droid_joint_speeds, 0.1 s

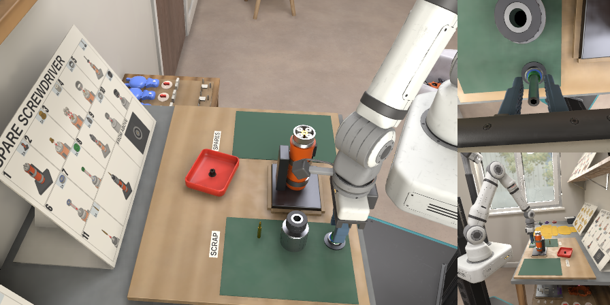R joints -66 24 127 0 28 44, 229 372 59, 0 0 -100, 37 -93 0, 28. Torso joints 450. Camera 201 911 734, 31 -65 -70, -90 -43 1

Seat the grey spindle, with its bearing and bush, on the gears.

[0.00, 0.00, 0.00, 0.00, 0.00, 0.00, 1.00, 0.000]
